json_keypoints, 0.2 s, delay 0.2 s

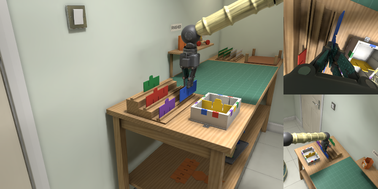R 853 -20 110, 1 0 -100, -80 -61 -1, 2. Camera -51 469 441, 90 -25 -35, -28 -96 -3
{"arm": {"points": [851.9, -19.6, 230.2, 861.7, -12.8, 110.3, 843.8, -26.4, 110.1]}}

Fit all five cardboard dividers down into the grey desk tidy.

{"arm": {"points": [757.9, -44.5, 270.6, 765.2, -39.4, 150.5, 749.3, -51.5, 150.7]}}
